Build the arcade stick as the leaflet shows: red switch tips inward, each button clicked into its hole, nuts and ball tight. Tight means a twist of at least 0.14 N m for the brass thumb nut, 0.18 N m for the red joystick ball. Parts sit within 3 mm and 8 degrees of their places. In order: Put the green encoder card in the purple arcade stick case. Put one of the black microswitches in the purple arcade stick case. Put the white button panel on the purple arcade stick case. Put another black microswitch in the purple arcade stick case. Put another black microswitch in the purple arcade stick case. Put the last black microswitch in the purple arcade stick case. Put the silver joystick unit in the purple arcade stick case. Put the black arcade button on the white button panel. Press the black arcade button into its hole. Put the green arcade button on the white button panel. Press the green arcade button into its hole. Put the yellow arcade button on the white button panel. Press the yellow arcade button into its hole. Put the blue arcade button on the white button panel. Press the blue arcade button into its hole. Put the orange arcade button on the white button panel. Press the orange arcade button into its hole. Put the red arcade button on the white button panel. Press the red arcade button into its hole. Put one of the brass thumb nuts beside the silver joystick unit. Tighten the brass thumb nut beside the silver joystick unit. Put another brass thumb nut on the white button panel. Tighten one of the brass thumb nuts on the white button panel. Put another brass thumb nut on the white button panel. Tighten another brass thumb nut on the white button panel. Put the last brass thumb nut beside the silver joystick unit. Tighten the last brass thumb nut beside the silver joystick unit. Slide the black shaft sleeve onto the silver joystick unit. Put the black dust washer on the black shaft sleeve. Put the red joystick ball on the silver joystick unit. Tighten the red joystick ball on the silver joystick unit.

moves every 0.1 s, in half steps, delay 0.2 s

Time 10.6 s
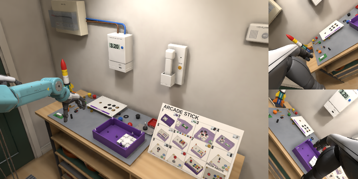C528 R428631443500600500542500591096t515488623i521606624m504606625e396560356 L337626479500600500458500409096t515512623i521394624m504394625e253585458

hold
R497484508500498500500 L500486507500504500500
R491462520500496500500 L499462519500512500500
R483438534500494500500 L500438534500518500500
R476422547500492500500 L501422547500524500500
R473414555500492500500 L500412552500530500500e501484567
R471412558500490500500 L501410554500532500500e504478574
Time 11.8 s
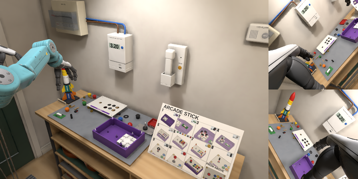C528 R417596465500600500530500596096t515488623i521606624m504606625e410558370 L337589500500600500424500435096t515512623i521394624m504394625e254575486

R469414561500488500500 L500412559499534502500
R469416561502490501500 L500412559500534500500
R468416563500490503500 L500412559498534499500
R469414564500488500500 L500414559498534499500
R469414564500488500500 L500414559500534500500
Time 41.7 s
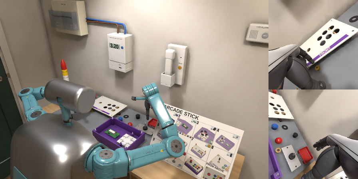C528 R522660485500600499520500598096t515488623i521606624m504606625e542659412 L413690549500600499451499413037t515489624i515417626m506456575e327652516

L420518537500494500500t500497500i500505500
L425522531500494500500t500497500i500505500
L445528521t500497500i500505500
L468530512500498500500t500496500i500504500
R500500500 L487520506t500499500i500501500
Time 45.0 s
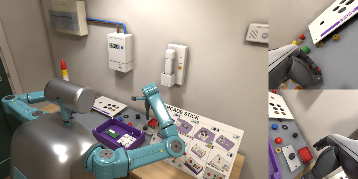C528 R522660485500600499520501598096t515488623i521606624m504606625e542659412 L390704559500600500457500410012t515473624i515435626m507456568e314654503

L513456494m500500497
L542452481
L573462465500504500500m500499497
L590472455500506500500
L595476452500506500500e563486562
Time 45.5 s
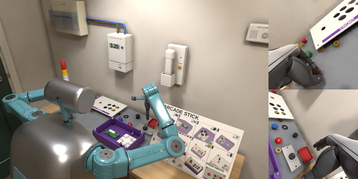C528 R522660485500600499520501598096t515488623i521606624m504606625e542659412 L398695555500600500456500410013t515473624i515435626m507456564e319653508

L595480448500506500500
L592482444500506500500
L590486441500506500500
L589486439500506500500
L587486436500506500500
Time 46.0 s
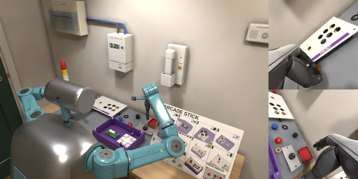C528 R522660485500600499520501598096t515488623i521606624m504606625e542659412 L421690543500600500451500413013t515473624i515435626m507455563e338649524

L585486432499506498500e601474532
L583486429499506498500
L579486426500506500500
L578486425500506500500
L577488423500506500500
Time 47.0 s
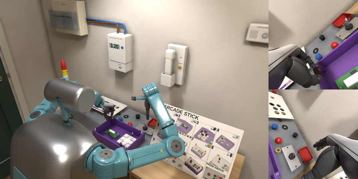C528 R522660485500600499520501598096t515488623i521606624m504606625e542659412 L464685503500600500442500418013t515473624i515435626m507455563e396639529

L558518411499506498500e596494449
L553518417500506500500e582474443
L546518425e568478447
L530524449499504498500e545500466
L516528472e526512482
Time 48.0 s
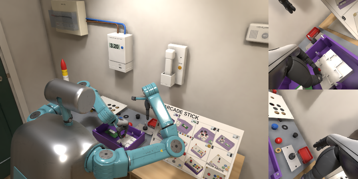C528 R522660485500600499520501598096t515488623i521606624m504606625e542659412 L484694475500600500437500422013t515473624i515435626m507455563e424638514

hold
L500504500
L501508502
hold
hold
hold
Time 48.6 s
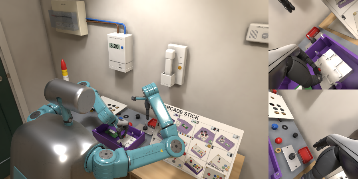C528 R522660485500600499520501598096t515488623i521606624m504606625e542659412 L484695475500600500437500422013t515473624i515435626m507455563e424639514

hold
L500502500
L500504500
L499506498
L499506498
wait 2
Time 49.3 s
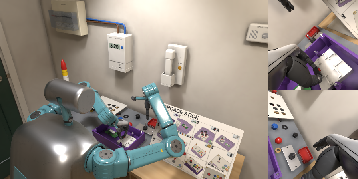C528 R522660485500600499520501598096t515488623i521606624m504606625e542659412 L484696475500600500437500422013t515473624i515435626m507455563e424639514

Lt500494499i501506499
Lt500501500i500501500
Li500499500
Lt500501500i500498500
Lt500502500i500498500
Lt500503500i500497500
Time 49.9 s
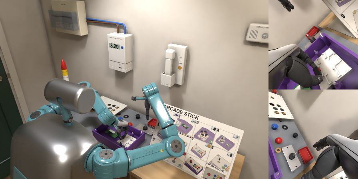C528 R522660485500600499520501598096t515488623i521606624m504606625e542659412 L484696475500600500437500422015t515475624i515434626m507455563e424639514

Lt500504500i500496500
Lt500501500i500496500
hold
Lm500501505
Lm500502507
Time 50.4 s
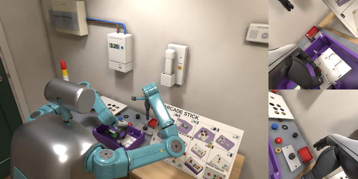C528 R522660485500600499520501598096t515488623i521606624m504606625e542659412 L484696475500600500437500422021t515478624i515429626m507455563e424639514

Lm500502508
Lm500500506
Lm500500502
Lm500500502
L500492500m499500502
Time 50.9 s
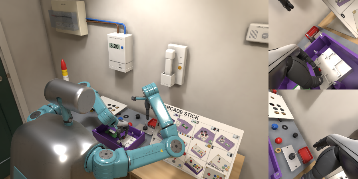C528 R522660485500600499520501598096t515488623i521606624m504606625e542659412 L484696475500600500437500422020t515477624i515428626m507457572e424639514

L500476500i500501499
L501474502m500499501
L500486500m500499501
hold
hold
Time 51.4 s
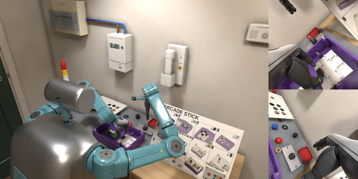C528 R522660485500600499520501598096t515488623i521606624m504606625e542659412 L484692475500600500437500422019t515477624i515429625m506457574e424637514

hold
Lt500501500i500498501m500500501
Lt500508502i501490503m500499511
Lt500520502i501482502m499490532
Lt500528500i504474499m497462547
Lt500526497i503479497m497441537
Li502487497m499448517
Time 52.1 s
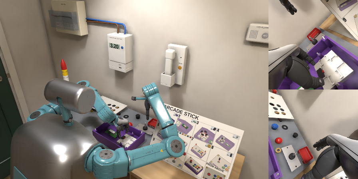C528 R522660485500600499520501598096t515488623i521606624m504606625e542659412 L483692475500600500437500422042t515491627i516415628m505453598e424637514

Li503492498m500474503
Lm501490499
hold
L489492502500502500500t500499500i501504501m500500499
L468480505500504500500t500494501i500507502m500503500
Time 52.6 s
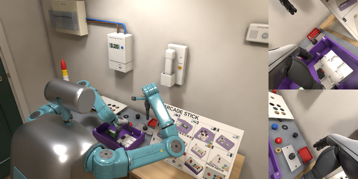C528 R522660485500600499520501598096t515488623i521606624m504606625e542659412 L483692475500600500437500422096t515512623i521394624m504395625e424637514

L444474515502512499500t500497501i500503501
L427476530502522499500
L426484540500532500500t500499500i500499500m500502500e402494554
L439492546501536502500t500499500i500501500
L456496547501538502500t500498500m500501500
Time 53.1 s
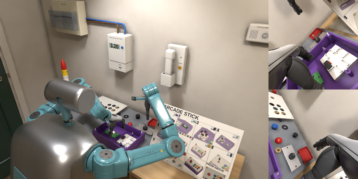C528 R522660485500600500520500598096t515488623i521606624m504606625e542659412 L471687479501600500428501430096t515509624i521398625m504397625e408635524

L469500549500538500500t500494502i500505501m500502501
L475500552500536500500t500498500i500501500m500501500
L479500555500536500500t500501500m500502500
L485500553500538500500t500501500m500500499
L488500554500538500500t500496501i500503500m500502500
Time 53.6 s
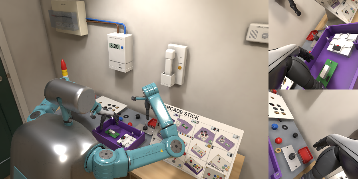C528 R522660485500600500520500598096t515488623i521606624m504606625e542659412 L460686494502600501407502462089t515505625i521401626m504400625e380641532

L491500555500538500500t500499500i500499500m500501500
L494502555500538500500t500496500i500502500m500502500
L496504556502538499500t500502499i500499500m500501500e458512497
L501504556502538499500t500499500i500503500m500502500
L502502557500538500500t500502499i500500499m500501500
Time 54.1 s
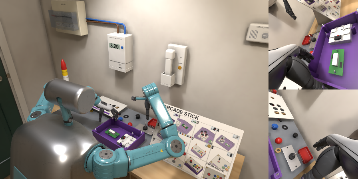C528 R522660485500600500520500598096t515488623i521606624m504606625e542659412 L458686507502600500400502493085t515502625i521402626m504402625e365647533

L502504557500538500500t500498500i500501500m500501500
L505506558502538499500t500500499
L506504557502538499500
L506506557500538500500t500501500
L507508559500538500500
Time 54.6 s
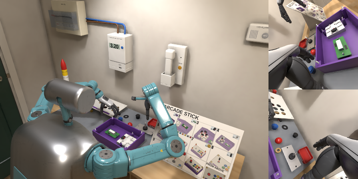C528 R522660485500600499520501598096t515488623i521606624m504606625e542659412 L459687522503600499404503528084t515502624i521403626m504403625e365651533

L509508558500538500500m500501500
L510508559503538501500t500499500
L510508559503538501500i500499500
L511512561500538500500t500495501i500502500m500502500
L510518552500534500500t500499500i500501500m500501500
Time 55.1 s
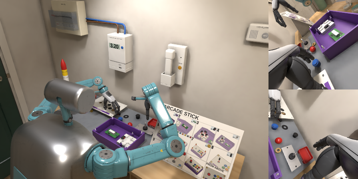C528 R522660485500600499520501598096t515488623i521606624m504606625e542659412 L461689538502600498420503560084t515502625i521403626m504404625e378655534

R500500500 L509524539502524499500t500498500i500499500m500501500
L505520523503514501500t500502499i500500499
L502510511
hold
hold
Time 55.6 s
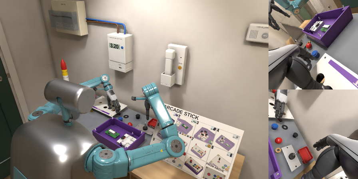C528 R522660485500600499520501598096t515488623i521606624m504606625e542659412 L463694548502600497436504577081t515501624i521404625m504405625e391656532

Lm500499500
L502506499
L504516495
L504524495
L502522499e497504499
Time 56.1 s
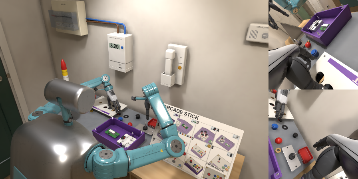C528 R522660485500600499520501598096t515488623i521606624m504606625e542659412 L463695548502600497436503576082t515502624i521405625m504404625e391656532

L500516500
hold
hold
hold
Lt500493500i500507500m500505500
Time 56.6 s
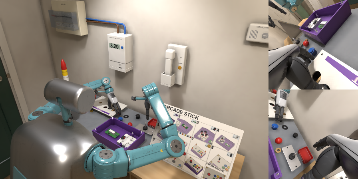C528 R522660485500600499520501598096t515488623i521606624m504606625e542659412 L463699548502600497435503576083t515502624i521405625m504404625e391657532

hold
Lt500493500i500507500m500505500
Lt500494500i500502500m500505500
Lt500499500m500505500
Lm500505500
Lm500505500
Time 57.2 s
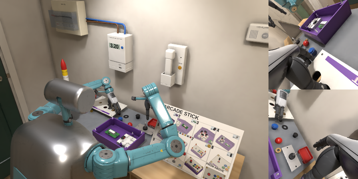C528 R522660485500600499520501598096t515488623i521606624m504606625e542659412 L463699548502600497435503576070t516495624i521410625m504411625e391657532

Lt500497500i500503500m500500501
Lt500486500i500509501m500502500
Lt501475499i500516500m500506499
Lt501469496i500520499m500510498
Li500520499
Li499521499m500510499
L500500500
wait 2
L500486500
L498470497
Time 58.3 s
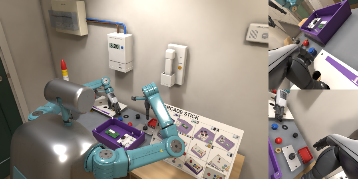C528 R522660485500600499520501598096t515488623i521606624m504606625e542659412 L463699548502600497435503576065t516493624i520411625m504414626e391657532

L488466484
L476474468
L468480459
L463484454
L465488453e444496504
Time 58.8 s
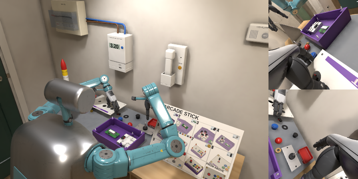C528 R522660485500600499520501598096t515488623i521606624m504606625e542659412 L460693543502600497435503576065t515493624i520412625m504414626e383656533

L467490461500498500500e453494503
L474482492500486500500e461490500
L481472523500474500500
L483468538500466500500
L484470540501464502500
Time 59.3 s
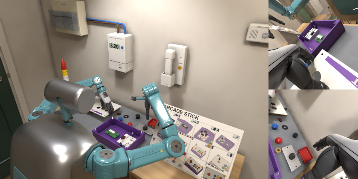C528 R522660485500600499520501598096t515488623i521606624m504606625e542659412 L452689536503600498430504571065t515493624i520412625m504414626e370654533

L483470538501466502500
L483468538501466502500
L483468538501466502500
L483470538503466501500
L485470537503466501500
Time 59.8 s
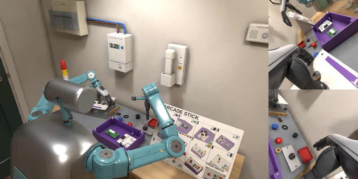C528 R522660485500600499520501598096t515488623i521606624m504606625e542659412 L447680546503600498411504546065t515493624i520412625m504414626e363651533

L485468537501466502500e480478494
L483468538501464502500
L483468538501464502500
L483470538501466502500
L483470538501466502500
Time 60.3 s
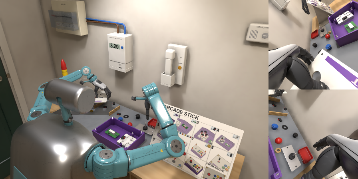C528 R522660485500600499520501598096t515488623i521606624m504606625e542659412 L443672557504600499401504515065t515493624i520412625m504414626e358646531

L483470538501466502500
L486470534503468501500
L492482521503480501500
L497492507
Lt500471496i500521498m501510498
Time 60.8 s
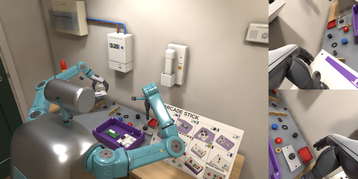C528 R522660485500600499520501598096t515488623i521606624m504606625e542659412 L439665566504600501401504484065t515493624i520412625m504414626e356643530

hold
L503498498498498501500
L518494487498488501500
L536488474499478503500
L548486464501470502500t503470496i500519499e516478500
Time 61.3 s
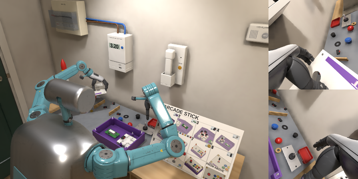C528 R522660485500600499520501598096t515488623i521606624m504606625e542659412 L439664567504600501402504481065t513493624i521412625m505414625e356643530

L552490462501466502500e521474499
L552494462500466500500
L553496463500466500500
L554498462498466501500t504470496m499510499
L553498461498464501500
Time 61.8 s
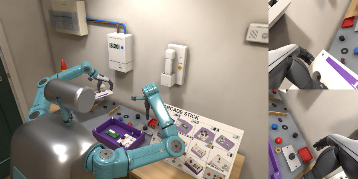C528 R522660485500600499520501598096t515488623i521606624m504606625e542659412 L454662556503600502412504452065t514493624i522412625m505414625e363637531

L552498462501464502500
L552500462501466502500e557470494
L552504462500466500500
L552506462500466500500
L544508469498472501500
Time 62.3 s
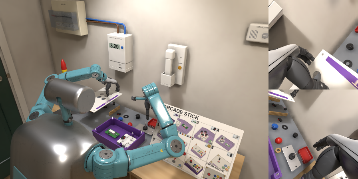C528 R522660485500600499520501598096t515488623i521606624m504606625e542659412 L466663547502600503430504429065t515493624i522412625m504415625e378631530

L534512475498478501500
L518508487498488501500
hold
hold
hold
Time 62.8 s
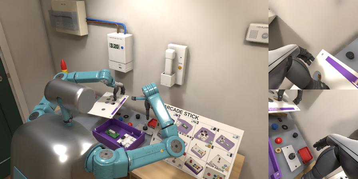C528 R522660485500600499520501598096t515488623i521606624m504606625e542659412 L475665541501600503446503416065t516493624i522412625m504415625e389629528

hold
B500506500
B500516500
L497500502 B500528500
B500538499
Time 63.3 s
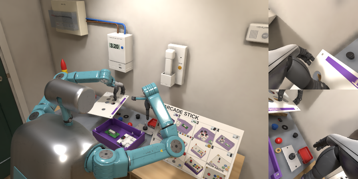C528 R520660486500600500521500598096t515488623i521606624m504606625e540659414 L473665543501600503445504416065t516493624i522412625m504415625e386629530

L498500501497500499500 B500547499
B500554499
Lt503470496i498520499 B499559499
B499562499
B500564499
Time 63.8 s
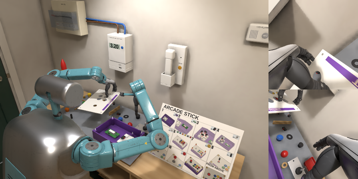C528 R501660501500600499521501598096t515488623i521606624m504606625e518659430 L454665557502600503445503416065t516493624i522412625m504415625e365629546

B500563499
B500561499
B500556499
Lt501470496 B500550499
B500541500
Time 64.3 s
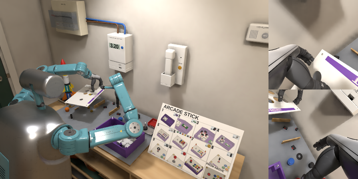C528 R471660523500600499521501598096t515488623i521606624m504606625e490659450 L424665580502600503445503417065t517493624i520412625m504415625e338629567

B500532500
B500522500
B500511500
Lt500470496m501509499
hold
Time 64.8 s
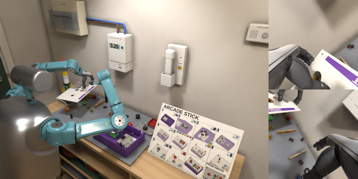C528 R458660533500600499521501598096t515488623i521606624m504606625e478659460 L412665589502600503445503417065t516493624i520412625m504415625e325629577

hold
hold
hold
hold
E497500
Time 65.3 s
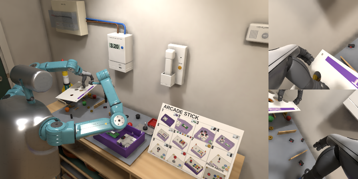C528 R459660532500600499521501598096t515488623i521606624m504606625e478659460 L412665589502600503445503417065t515493624i520412625m504415626e325629577

E478506
E449514
E420522
E405526
E411525
E438518
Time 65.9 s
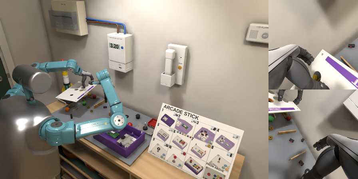C528 R459660533500600499521501598096t515488623i521606624m504606625e478659460 L412665589502600503445503417065t515493624i520412625m504415626e325629577

hold
hold
hold
hold
hold
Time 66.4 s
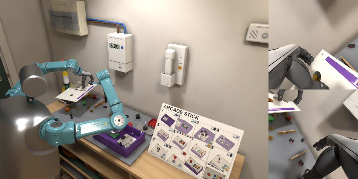C528 R459660533500600499521501598096t515488623i521606624m504606625e478659460 L412665589502600503445503417065t515493624i520412625m504415626e325629577

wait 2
Rm500497500
Ri498500500m500480498
Ri496500500m500453483
Ri495500500m502444459
Rm502461454
Ri498500500m502485468
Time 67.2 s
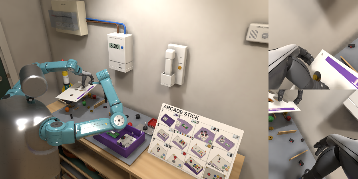C528 R459660533500600499521501598075t515488623i517605624m505550597e478659460 L412665589502600503445503417065t515493624i520412625m504415626e325629577

hold
Rm500500496
Rt500501500i500499500
R497506510500508500500t500502501i500498501m500500499e499494502 L503494483499496502500
R492514523500520500500t500510503i500490503m500500498e498486508 L505490462499490502500
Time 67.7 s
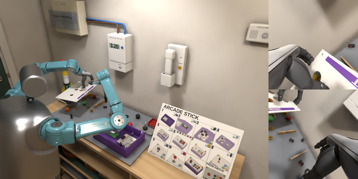C528 R459660533500600499521501598071t515488623i516605624m506544575e478659460 L412665589502600503445503417065t515493624i520412625m504415626e325629577

R488518530500528500500t500505501i500496501m500499500e494486519 L498486439500482500500
R487520532500530500500e491488525 L482488426500474500500
R487522532501530498500e490490526 L452490439497470501500
R487524532501530498500t500507502i500496501m500500498e490490526 L422496463497470501500i501520499
R488528534500530500500t500503500i500503499m500501500e486494529 L403502489499472502500
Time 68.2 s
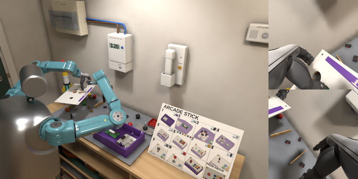C528 R456665540500600499544501590060t515494624i516596627m506543575e476656465 L408662574502600503461504408065t515493624i520412625m504415626e328624574

R488528534500530500500t500503499i500501498e483492530 L399504508498478503500
R487528532501530498500i499497498m500500501e484486528 L403506517496482503500e418498507
R487528532501530498500t499502499e483482530 L412510522496486503500e419506505
R489528533502530501500t500505500e481488533 L429508520499490502500e434512507
R489528533502530501500i500498500e478492536 L447506516499492502500e451512502
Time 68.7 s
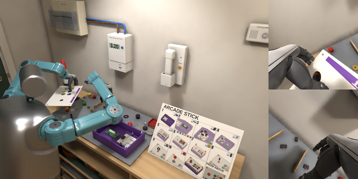C528 R452673549500600499567500574053t515499624i515591625m506544574e472652473 L383664575501600503479504402065t515493624i522412625m505415626e309624576

R487530532500528500500t501512501i501490501m500500498e475488536 L467502509
R487530532500528500500t500503500i500496500m501500500e473482535 L486500504
R489528533501530498500t500504500i500496500m500500501e468488537 L497498501497498501500t503470496
R489530533501530498500t500502500i500497500m500500501e464494539
R487530532500530500500i500496500e462492538 L500500500
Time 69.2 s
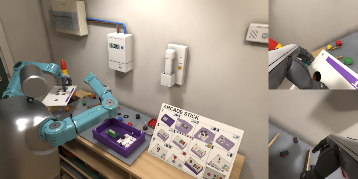C528 R449681558500600500586500551041t516508625i515585626m506543574e464649483 L375665578501600503484503401065t515493624i522412625m505415626e302625576

R487530532500530500500t500504500i500496500e461488537
R489532533501528498500i500496500e458496538
R487532532501528498500t500504500i500495500e455508539
R487534532502530501500i500495500e451516542
R489538533500530500500t500504500i500494500e446514539 Lt504470496i498520498m499509498
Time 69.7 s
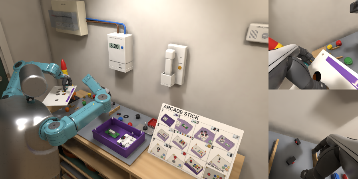C528 R445690567500600500597500525032t516513625i515578626m506543574e453648493 L375665578501600503484503401065t515493624i522412626m505415626e302625576

R490540526500524500500t500504500e450512532
R492538518501516498500t500504500e462514522
R496526511501510498500t500504500
Rt500504499i500495499
R500502500i500500499
